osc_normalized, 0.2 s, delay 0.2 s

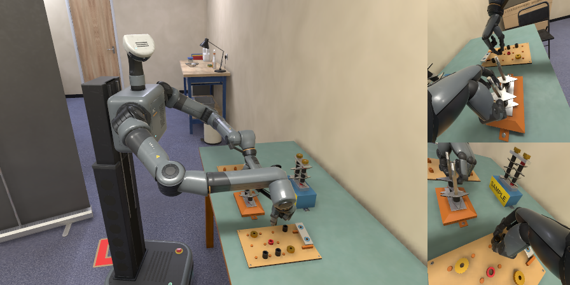R 635 -298 68, -23 10 -97, 62 78 -7, 4, tips 15 31 123, 25 60 125, 6 44 66, -13 41 58. L 537 -90 79, -24 -19 -95, -68 73 3, 11, tips 18 -27 108, 25 -64 110, 6 -45 64, -14 -43 57. Base. Camera 478 -1142 754, -8 91 -40, 100 9 0

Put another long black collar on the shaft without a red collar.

[-0.042, 0.096, 0.120, -0.003, 0.004, -0.009, 1.00, 0.001, -0.007, 0.000, 0.000, 0.007, -0.001, 0.000, 0.006, 0.002, 0.000, 0.000, 0.000, 0.000, 0.000, 0.021, 0.000, 0.000, 0.000, 0.69, 0.000, 0.013, -0.001, 0.000, -0.008, -0.001, 0.000, 0.000, 0.000, 0.000, 0.000, 0.000, 0.000, 0.000, 0.000]
